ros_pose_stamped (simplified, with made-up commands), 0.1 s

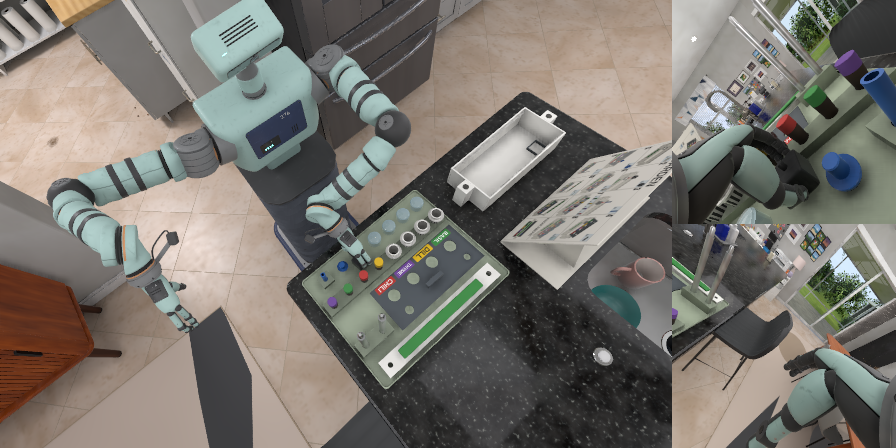R 415 -440 1189, 0 0 -100, 98 -18 0, 81, tips 13 -10 103, 18 89 104, 3 90 105. L 502 -32 947, 29 6 -96, -94 -19 -29, 35, tips 13 -14 105, 20 -61 105, 5 -61 105. Base. Camera 795 -179 1904, -41 15 -90, 59 80 -13
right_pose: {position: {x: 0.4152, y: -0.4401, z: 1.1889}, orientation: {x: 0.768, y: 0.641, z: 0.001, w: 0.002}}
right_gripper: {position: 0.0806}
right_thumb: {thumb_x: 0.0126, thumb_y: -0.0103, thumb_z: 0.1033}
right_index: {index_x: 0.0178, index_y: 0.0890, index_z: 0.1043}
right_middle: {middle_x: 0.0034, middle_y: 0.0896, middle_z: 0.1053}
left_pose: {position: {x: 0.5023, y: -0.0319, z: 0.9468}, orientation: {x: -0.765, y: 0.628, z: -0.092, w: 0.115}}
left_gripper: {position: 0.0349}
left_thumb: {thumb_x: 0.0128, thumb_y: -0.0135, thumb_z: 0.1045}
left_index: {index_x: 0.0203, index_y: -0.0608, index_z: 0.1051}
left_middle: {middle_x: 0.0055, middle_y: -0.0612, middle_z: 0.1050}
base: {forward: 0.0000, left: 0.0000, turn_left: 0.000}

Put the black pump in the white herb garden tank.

right_pose: {position: {x: 0.4154, y: -0.4399, z: 1.1889}, orientation: {x: 0.768, y: 0.641, z: 0.001, w: 0.002}}
left_pose: {position: {x: 0.5025, y: -0.0319, z: 0.9466}, orientation: {x: -0.764, y: 0.627, z: -0.092, w: 0.116}}
left_gripper: {position: 0.0197}
left_thumb: {thumb_x: 0.0137, thumb_y: -0.0311, thumb_z: 0.1008}
left_index: {index_x: 0.0190, index_y: -0.0519, index_z: 0.1033}
left_middle: {middle_x: 0.0054, middle_y: -0.0524, middle_z: 0.1023}
base: {forward: -0.0001, left: -0.0001, turn_left: 0.000}
